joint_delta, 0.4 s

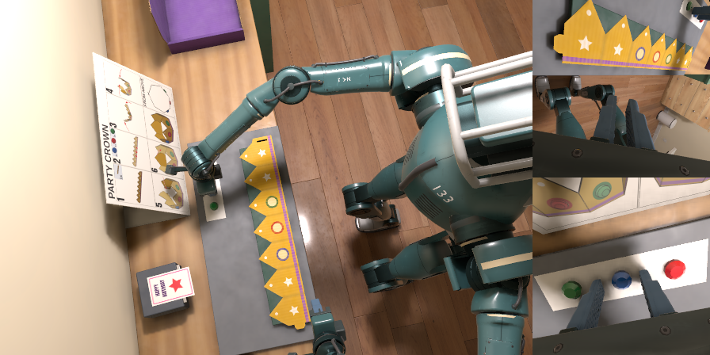R joints 87 13 -122 41 -66 68 -156, 616 -188 27, -1 -1 -100, 0 -100 1, 46. L joints 106 71 -120 111 -51 53 -159, 404 215 155, 0 -65 -76, 0 -76 65, 14. Torso joints 395. Base. Camera 474 257 1379, -1 -30 -95, -98 20 -5

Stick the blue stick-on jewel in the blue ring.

R498498501493501501496468 B500500500
